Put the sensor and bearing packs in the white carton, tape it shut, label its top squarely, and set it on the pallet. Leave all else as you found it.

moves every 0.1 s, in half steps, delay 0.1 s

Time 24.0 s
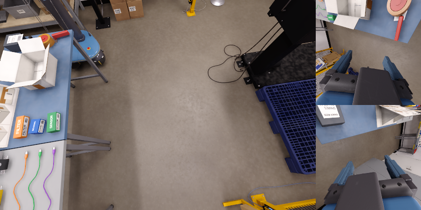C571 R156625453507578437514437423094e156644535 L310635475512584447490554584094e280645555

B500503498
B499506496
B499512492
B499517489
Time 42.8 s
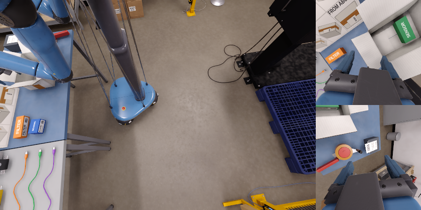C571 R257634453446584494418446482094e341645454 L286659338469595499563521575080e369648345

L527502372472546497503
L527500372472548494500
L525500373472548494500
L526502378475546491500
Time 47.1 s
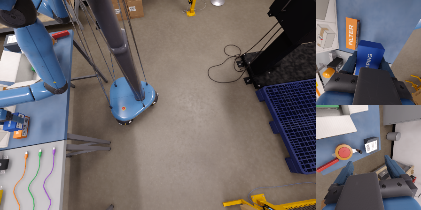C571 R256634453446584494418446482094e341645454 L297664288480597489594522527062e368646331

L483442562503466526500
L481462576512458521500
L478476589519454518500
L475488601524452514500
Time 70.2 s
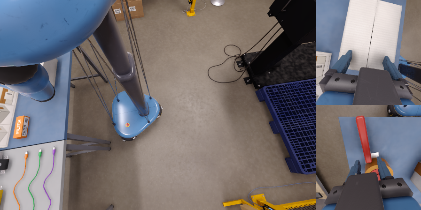C571 R279700475500600500534500406050e345636432 L279680368492586551599500516094e360635315

R500550503502500499500
R497536500
R496520498
hold
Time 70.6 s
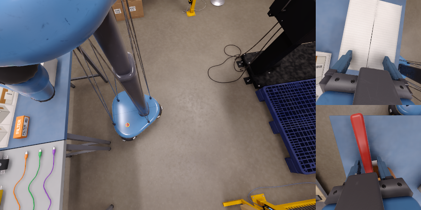C571 R279708475500600500534500406050e345636432 L279680368492586551599500516094e360635315

hold
R496502501500500500460
R496502501500500500460
R496502501500500500460
R497502500
hold
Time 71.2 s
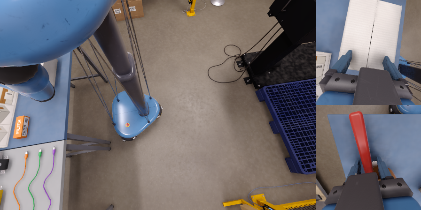C571 R279708475500600500534500406036e345636432 L279680368492586551599500516094e360635315

R497502500500500500464
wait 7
R496502501
R493504501
hold
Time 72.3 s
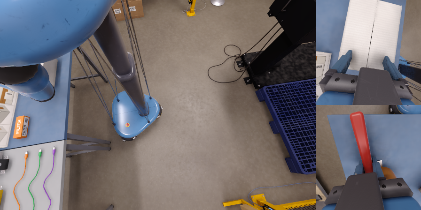C571 R279708475500600500534500406026e345636432 L279680368492586551599500516094e360635315

hold
hold
R496484501
R494466499
R491456502498488507500
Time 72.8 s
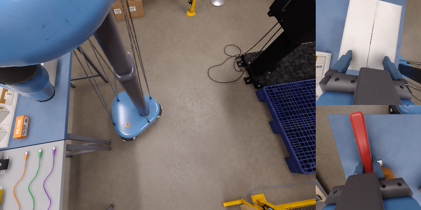C571 R279706475500600501534501406026e345636432 L279680368492586551599500516094e360635315

R490454503494474512500
R485454504493460521500
R481458505491448527500
R481460508493444531500
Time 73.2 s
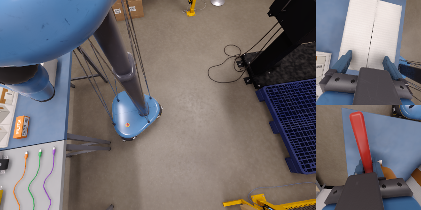C571 R277696476489599496556503417026e349638433 L279680368492586551599500516094e360635315

R479458509499444534500
R479456506502444534500
R479456506503446536500
R478456504507448538500
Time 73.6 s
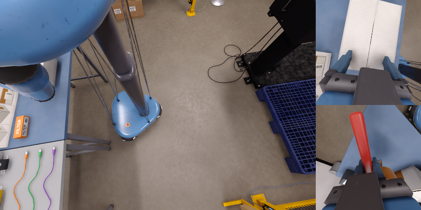C571 R272685478465592484585524454026e353639435 L279680368492586551599500516094e360635315

R477456503509450541500
R474454503512452541500
R472454499515452542500
R468456498521456542500
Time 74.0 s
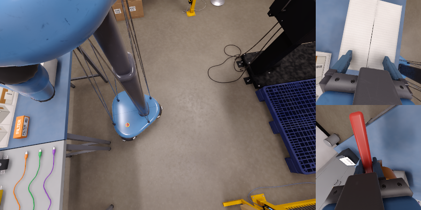C571 R268676478447582477585551487026e355640437 L279680368492586551599500516094e360635315

R465458494523460546500
R465460487526464546500
R464462483529466546500
R466466476531468547500
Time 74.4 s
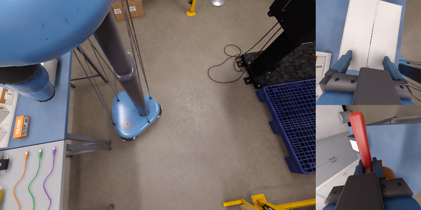C571 R261666476429564472560577523026e358641435 L279680368492586551599500516094e360635315

R471470469534472547500
R479474460536478546500
R488476456539480546500
R497480454541484546500
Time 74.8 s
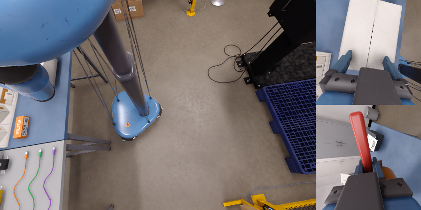C571 R256659469414543472522581555026e363645428 L279680368492586551599500516094e360635315

R503484452544490547500
R507488451547494544500
R510488451548498541500
R513488452549504540500
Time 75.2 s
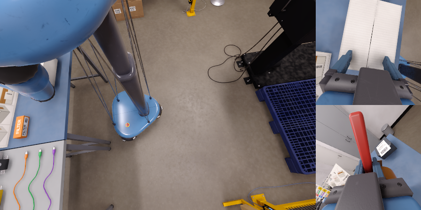C571 R258655457404516478490553584026e374650417 L279680368492586551599500516094e360635315

R513490452547508537500
R511494453533506525500
R506496459518504514500
R501498476
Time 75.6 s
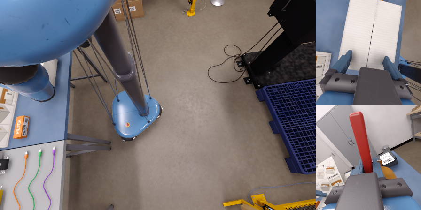C571 R262653448401501485486528595026e383651408 L279680368492586551599500516094e360635315

hold
hold
R496502501
R496502495
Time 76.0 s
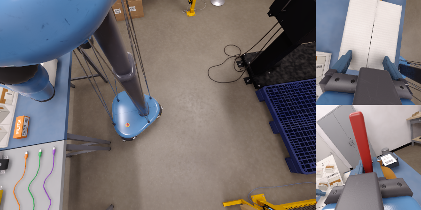C571 R262653446401500485486526595026e384651407 L279680368492586551599500516094e360635315

R498498481502500499500
R500496467
R502496460500498497500
R503492462
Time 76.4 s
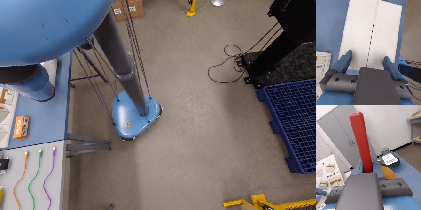C571 R263653441401501485486526596026e387651405 L279680368492586551599500516094e360635315

R500482474502498499500
R499474486499498498500
R497468490497500500500
R497466490497500500500
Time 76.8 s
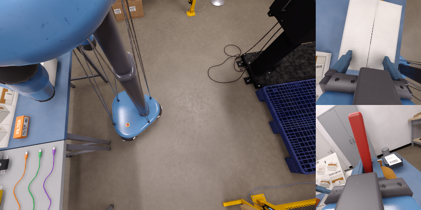C571 R264647437401502485486521597026e389651404 L279680368492586551599500516094e360635315

R497468490497498500500
R497468490497498500500
R496474488498500501500
R498480484501500502500
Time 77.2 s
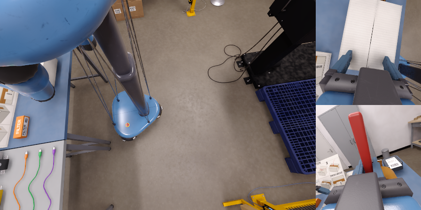C571 R264640435401502484485518597026e389651404 L279680368492586551599500516094e360635315

R500486480503500500500
R498488478506500501500
R497490477506498501500
R498490478506498501500
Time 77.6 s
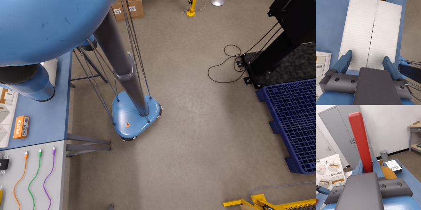C571 R264637432401502485485510598026e391651403 L279680368492586551599500516094e360635315

R498492478506500501500
R498492478506500501500
R498494478507498499500
R497498477510498500500
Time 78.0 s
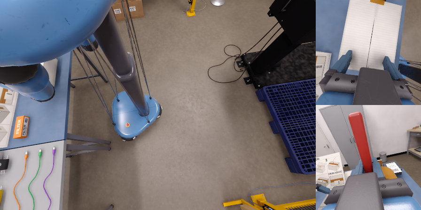C571 R265635427401502485485503599026e393651402 L279680368492586551599500516094e360635315

R498498478511500501500
R498498478511500501500
R498498478511500501500
R498498478511500501500
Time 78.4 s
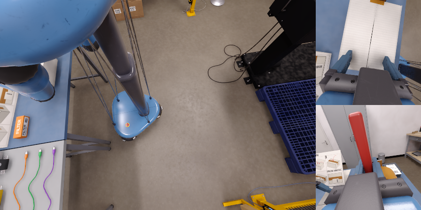C571 R266634423401502485485494599026e395651402 L279680368492586551599500516094e360635315

R498498478511500501500
R498496478508498501500
R498498478508498501500
R498500478508500501500
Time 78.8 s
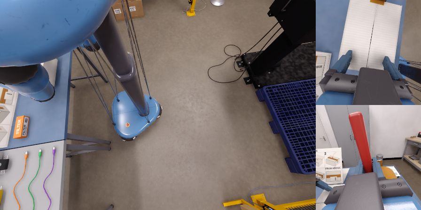C571 R266633418401502485485485598026e398651402 L279680368492586551599500516094e360635315

R500502477508500501500
R500502477507500499500
R497504477506500501500
R497504477506498501500
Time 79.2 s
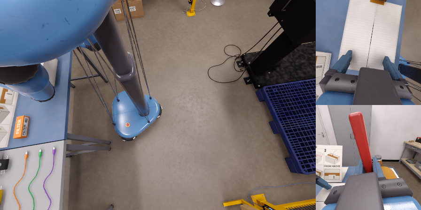C571 R267633413401501486486475596026e400650402 L279680368492586551599500516094e360635315

R499506476504498499500
R499506473502500499500
R499508473502500499500
R499510476502498499500
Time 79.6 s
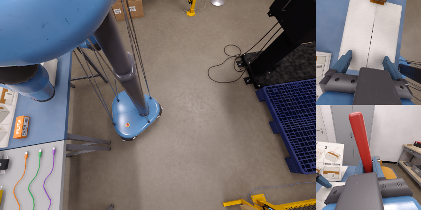C571 R268632407401501486486470594026e402650403 L279680368492586551599500516094e360635315

R498510484
hold
R494510499
hold
